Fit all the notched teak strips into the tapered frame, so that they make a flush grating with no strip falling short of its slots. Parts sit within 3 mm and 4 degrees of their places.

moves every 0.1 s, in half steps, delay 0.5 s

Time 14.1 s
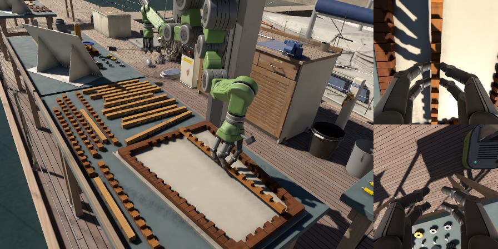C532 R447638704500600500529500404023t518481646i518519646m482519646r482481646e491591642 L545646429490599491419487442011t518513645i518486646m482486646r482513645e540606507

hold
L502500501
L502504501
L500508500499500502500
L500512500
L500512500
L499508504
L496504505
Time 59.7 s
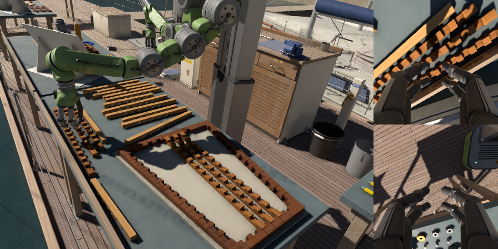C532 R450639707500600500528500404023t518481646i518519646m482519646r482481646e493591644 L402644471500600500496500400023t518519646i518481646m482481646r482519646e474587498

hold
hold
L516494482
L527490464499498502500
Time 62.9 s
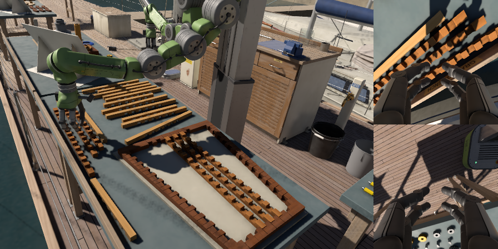C532 R451639708500600500528500404023t518481646i518519646m482519646r482481646e494591645 L405644467501600500488500401023t518519646i518481646m482481646r482519646e475588497

L499498504500572500500
L500500506500572500500
L498498506499572502500
L500500506500570500500
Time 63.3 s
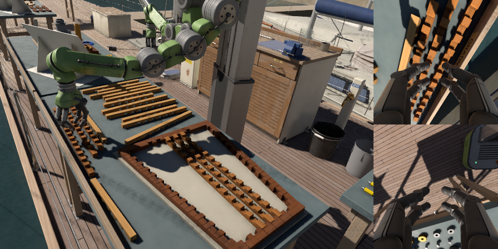C532 R451639708500600500528500404023t518481646i518519646m482519646r482481646e494591645 L404644468500600500440501420023t518519646i518481646m482481646r482519646e475587497

L498498506500570500500
L498498506500572500500
L499498504500572500500
L499498504500572500500
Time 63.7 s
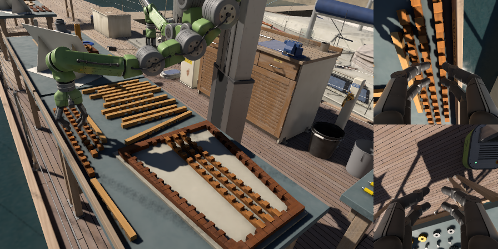C532 R451639708500600500528500404023t518481646i518519646m482519646r482481646e494591645 L403644469501600500408501461023t518519646i518481646m482481646r482519646e474586498

L498498506502572501500
L500498506502570501500
L499498504499568502500
L501500504499558502500
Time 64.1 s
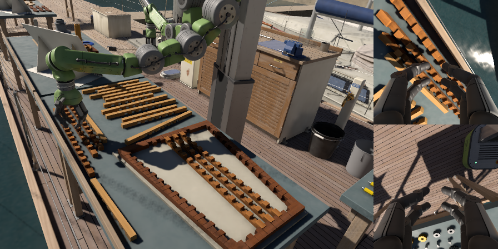C532 R451639708500600500528500404023t518481646i518519646m482519646r482481646e494591645 L402644471501600500400501505023t518519646i518481646m482481646r482519646e474585499

L501498502500544500500
L502498501500524500500
hold
hold
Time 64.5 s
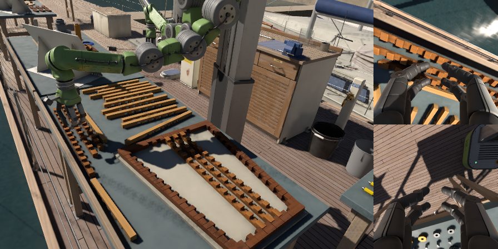C532 R451639708500600500528500404023t518481646i518519646m482519646r482481646e494591645 L401644472501600500419501559023t518519646i518481646m482481646r482519646e473583499

hold
L513500485
L523500469
L530498461
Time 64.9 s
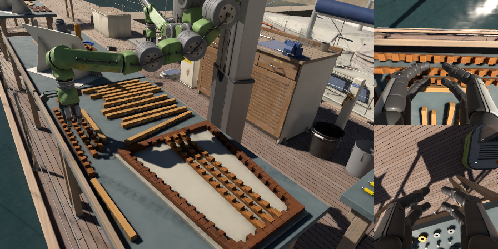C532 R451639708500600500528500404023t518481646i518519646m482519646r482481646e494591645 L401644473500600499442501582023t518519646i518481646m482481646r482519646e473582500

L527498462502500501500
L517498476
hold
hold
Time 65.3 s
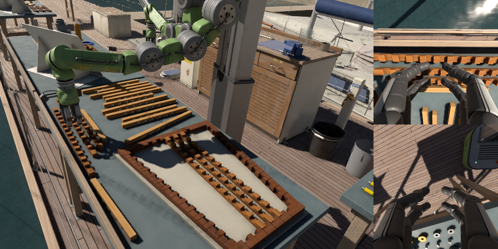C532 R451639708500600500528500404023t518481646i518519646m482519646r482481646e494591645 L401644472500600499443501582023t518519646i518481646m482481646r482519646e474583499

hold
hold
hold
hold
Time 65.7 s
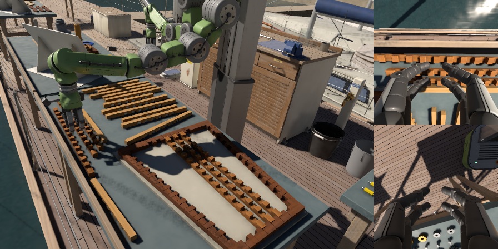C532 R451639708500600500528500404023t518481646i518519646m482519646r482481646e494591645 L406644465500600500443500582023t518519646i518481646m482481646r482519646e477584496

B499499499
hold
hold
hold
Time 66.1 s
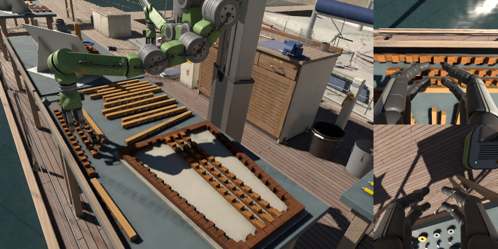C532 R451639708500600500528500404023t518481646i518519646m482519646r482481646e494591645 L406644465500600500443500582023t518519646i518481646m482481646r482519646e477584496

hold
hold
L502498501500484500500
L501498502500466500500
L499498504500448500500
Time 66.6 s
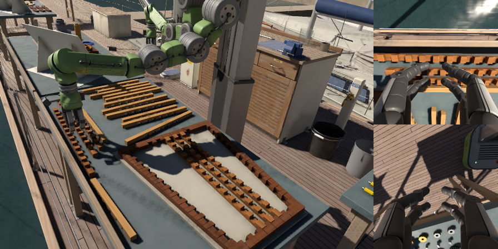C532 R451639708500600500527500404023t518481646i518519646m482519646r482481646e494591646 L406644465500600500443500582023t518519646i518481646m482481646r482519646e477584497

L498498506500436500500
L496498505499428502500
L498500506500428500500
L499498504500428500500
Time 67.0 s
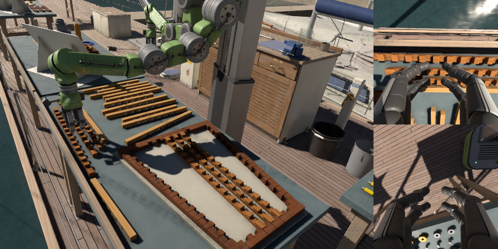C532 R451639708500600500527500404023t518481646i518519646m482519646r482481646e494591646 L406644465500600500442500581023t518519646i518481646m482481646r482519646e477584497

L499498504500428500500
L498500506500428500500
L498498506500428500500
L499498504500428500500
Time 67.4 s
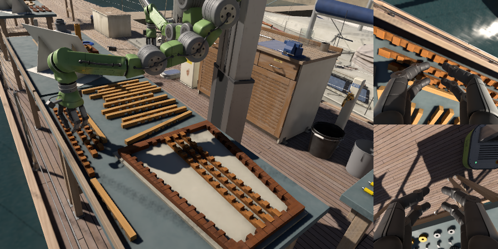C532 R451639708500600500527500404023t518481646i518519646m482519646r482481646e494591646 L405644467500600500412500547023t518519646i518481646m482481646r482519646e476585497

L499498504500430500500
L498498506500430500500
L498498506499428502500
L499500504499428502500
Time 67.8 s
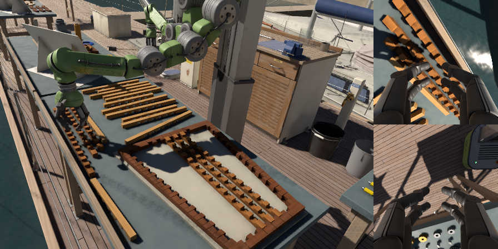C532 R451639708500600500527500404023t518481646i518519646m482519646r482481646e494591646 L404644468500600500400500496023t518519646i518481646m482481646r482519646e475586497

L501500504500428500500
L498498506500428500500
L498498506500428500500
L498498506500430500500
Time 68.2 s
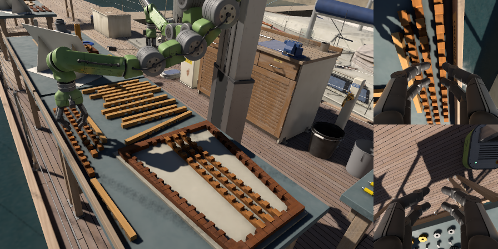C532 R451639708500600500527500404023t518481646i518519646m482519646r482481646e494591646 L403644469500600500415500448023t518519646i518481646m482481646r482519646e475586498

L498498506500428500500
L498498506500428500500
L499500504502428501500
L499498504502428501500
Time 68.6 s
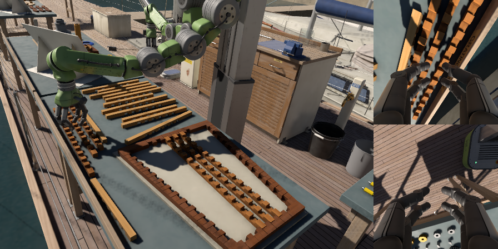C532 R451639708500600500527500404023t518481646i518519646m482519646r482481646e494591646 L403644470500600500453500412023t518519646i518481646m482481646r482519646e474587499

L499498504500432500500
L499498504500444500500
L501500502500458500500
L502498501499476502500
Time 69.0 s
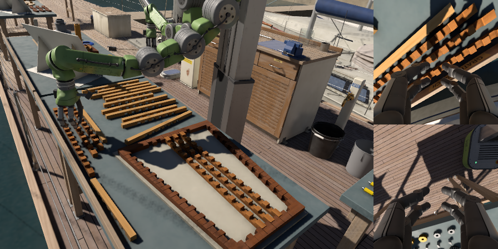C532 R451639708500600500527500404023t518481646i518519646m482519646r482481646e494591646 L402644471500600499502499400023t518519646i518481646m482481646r482519646e474587499

hold
L502498499500498500500
hold
hold
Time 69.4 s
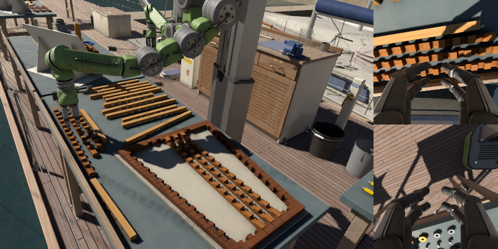C532 R451639708500600500527500404023t518481646i518519646m482519646r482481646e494591646 L401644472500600500548500412023t518519646i518481646m482481646r482519646e473587499

L503490518
L506482539
L509482565
L510486582500498500500
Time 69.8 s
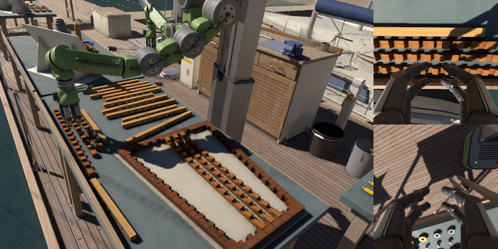C532 R451639708500600500527500404023t518481646i518519646m482519646r482481646e494591646 L401644473500600500558500418023t518519646i518481646m482481646r482519646e473587499

L512498591
L511506586
L509514569
L507516548502498501500
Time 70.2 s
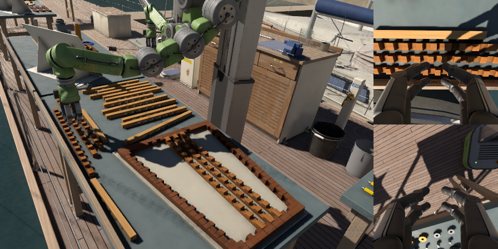C532 R451639708500600500527500404023t518481646i518519646m482519646r482481646e494591646 L401643476500600500557500418023t518519646i518481646m482481646r482519646e474589501

L506512524
hold
hold
hold
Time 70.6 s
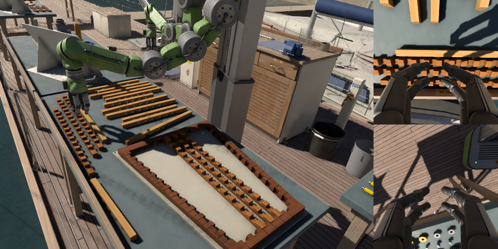C532 R451639709500600500527500404023t518481646i518519646m482519646r482481646e494591646 L403642494500600499558499419023t518519646i518481646m482481646r482519646e477594510

L499502496496500505500t500499500i500502500m500501500r500499500
L494506492490500512500t500493498i500510497m500509497r500491497
L491512489487502517500t500498500i500502500m500502500r500498500
L489514488486502521500t500493498i500510497m500510497r500490497
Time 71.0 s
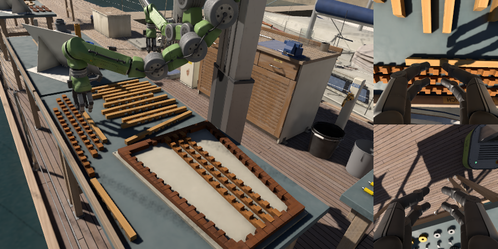C532 R451639708500600500527500404023t518481646i518519646m482519646r482481646e494591646 L403644501500600500559500419023t518519646i518481646m482481646r482519646e478597514

L482520484488500520500t500502501i500496502m500497502r500503502
L474526480489500516500
L480530482493500509500i500494502m500494502
L490530491
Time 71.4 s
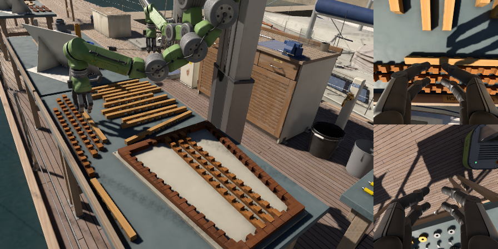C532 R451639708500600500527500404023t518481646i518519646m482519646r482481646e494591646 L402645500496600497559500419018t518517646i518483646m482483646r482517646e479598514

L497518495
L502506499499500502500
hold
Li500502500m500503500r500497500
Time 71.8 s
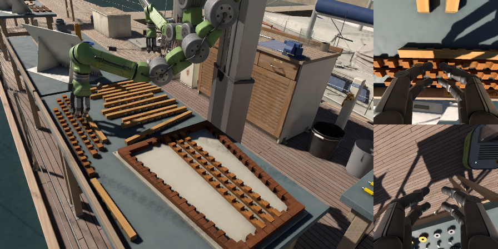C532 R451639709500600500527500404023t518481646i518519646m482519646r482481646e494591646 L398648497485598489559500419012t518515646i518487646m482487645r482513645e483603515

Li500504500m500505500r500495500
Lr500495500
Li500505500m500501500r500495500
Li500505500m500499500r500495500
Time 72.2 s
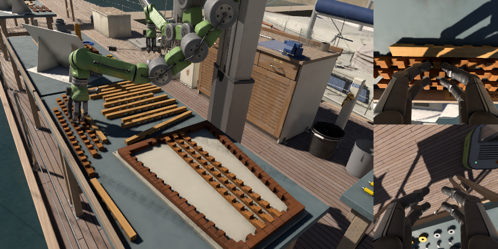C532 R451639708500600500527500404023t518481646i518519646m482519646r482481646e494591646 L396653496482598487558500419018t518517646i518484646m482482647r482517647e483603515

Lr500495500
Li500499500r500495500
Li500502499m500502499r500498499
Lt500488496i500516493m500517493r500485492
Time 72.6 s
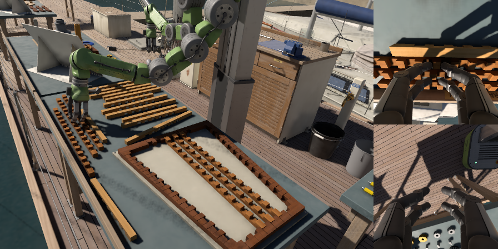C532 R451639708500600500527500404023t518481646i518519646m482519646r482481646e494591646 L396653496482597487559500419016t518517647i518485646m482485647r482514647e483603515

Lt500479490i500530484m500530484r500473483
Lt500476488i500535479m500532481r500471480
L505492497t500482491i500529484m500524487r500478486
L503490497t500486494i500524487m500522489r500479488
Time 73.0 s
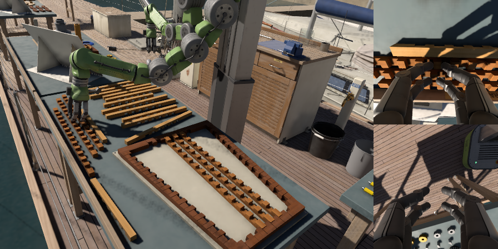C532 R451639709500600500527500404023t518481646i518519646m482519646r482481646e494591646 L396653496482597487559500419014t518518647i518487647m482485647r482508647e483603515

L489490487t500485493i500525486m500523488r500478487
L475490478t500486493i500523486m500522488r500479487
L470496475t501491496i500515492m500514493r500487493
L468496474t501489495i500518490m500517491r500484491
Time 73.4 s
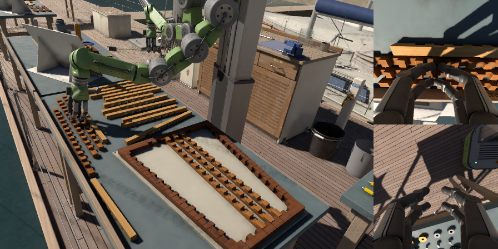C532 R451639709500600500527500404023t518481646i518519646m482519646r482481646e494591646 L396652496481597487559500419002t518511644i518492645m482492644r482502644e483603515

L468496474t500487494i500521488m500521489r500481489
L471496477t500484492i500525485m500524486r500477485
L494496492t500481490i500528482m500527483r500474482
L518498509t500479488i500531479m500530480r500471479
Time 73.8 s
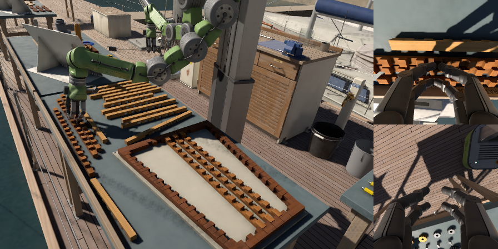C532 R451639708500600500527500404023t518481646i518519646m482519646r482481646e494591646 L393651493482597487559500419002t518512645i518493645m482492644r482502644e480601514

L532498519t500478488i500532478m500531480r500470479
L532498519
L521502512
L507508504
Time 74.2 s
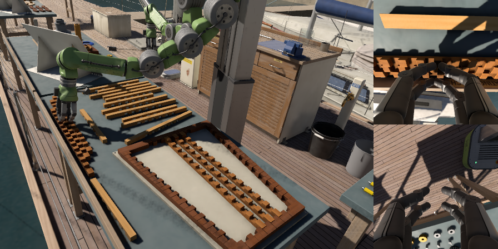C532 R451639708500600500527500404023t518481646i518519646m482519646r482481646e494591646 L386651488482598487559500419002t518512645i518494645m482492644r482502644e473593511

L502508499t500484492i500523485m500523487r500480487
Lt500496498i500505496m500505497r500499498
Lt500505501i500491501m500492502r500514502
L502500499t500506502i500488502m500490502r500515503
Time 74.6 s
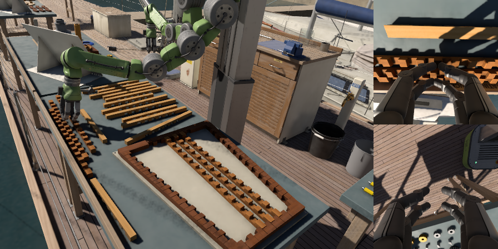C532 R451639708500600500527500404023t518481646i518519646m482519646r482481646e494591646 L390651491482597487558500419002t518512645i518494645m482492644r482502643e478598513

Lt500508503i500487503r500512503
L502498499t500506502i500493501
L502482499503500497500i500498500m500498501
L501466498507500491500t500501500i500499500m500498501r500502500
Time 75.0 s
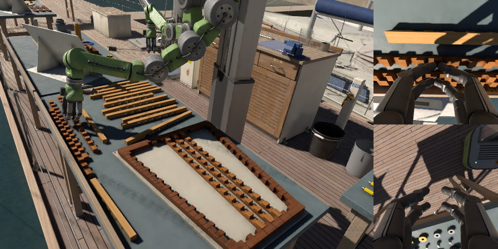C532 R451639708500600500527500404023t518481646i518519646m482519646r482481646e494591646 L391652492482597487558500419002t518512645i518493645m482492644r482503644e478599513

L499464496513500485500
L499472496516500480500r500502500
L501480498516500480500m500499500
L501482498513500483500
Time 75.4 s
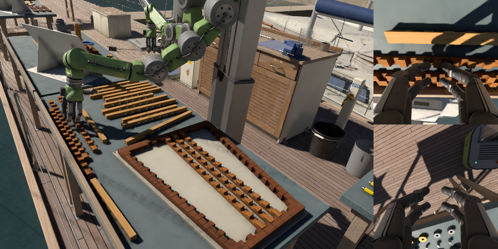C532 R451639708500600500527500404023t518481646i518519646m482519646r482481646e494591646 L391652492482597487558500419021t518519647i518482647m482483646r482517647e478599513

L502490499507500490500
L504494499
hold
hold
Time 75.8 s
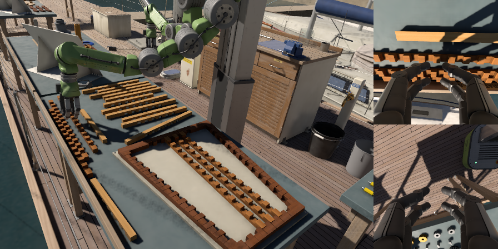C532 R451639709500600500527500404023t518481646i518519646m482519646r482481646e494591646 L391646492492599494558500419023t518520647i518481647m482482647r482518647e472590510

L504498499500516500500
L507498498500534500500
L511498497500552500500
L514500496500564500500
